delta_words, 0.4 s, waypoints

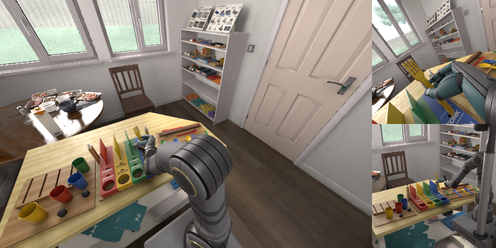R -227 483 467, -83 31 48, 50 2 86, 9, tips 13 28 105, 18 50 106, 3 49 105. Base. Head -33 39. Camera 661, 0 63 77, 100 0 0

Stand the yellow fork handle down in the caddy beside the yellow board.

R left 102 up 53 near 46 tipaway 10 cw 26 tipleft 8 close 9t500508498i500496499m500496498 B500500500
